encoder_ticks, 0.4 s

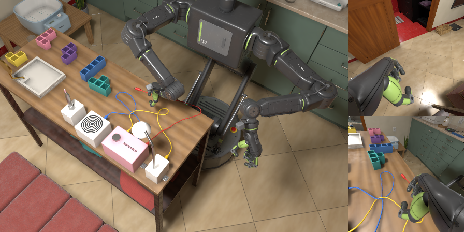R joints 101 9 -117 92 -76 107 44, 424 -131 96, 32 -30 -90, -73 -68 -3, 16, tips 17 25 106, 17 69 108, 6 43 74, -10 40 66, -21 39 59. L joints 91 70 -92 117 -128 88 -40, 498 369 151, 44 -23 -87, -16 -97 17, 21, tips 17 -22 106, 17 -72 107, 7 -43 75, -10 -40 66, -22 -39 59. Torso joints 381. Base. Camera 1119 429 1277, -48 -29 -83, -55 83 3
3194,2147,719,3090,1180,3271,2546,16,17,25,106,17,69,108,6,43,74,-10,40,66,-21,39,59,3080,2848,1001,3382,595,3052,1595,21,17,-22,106,17,-72,107,7,-43,75,-10,-40,66,-22,-39,59,381,0,0,2048

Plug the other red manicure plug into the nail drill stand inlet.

3185,2267,676,3181,1296,3202,2761,16,17,25,107,17,69,108,7,44,73,-10,40,66,-21,39,60,3079,2848,1000,3382,593,3050,1596,21,16,-21,107,17,-73,107,7,-43,75,-10,-40,65,-21,-39,60,382,0,0,2048
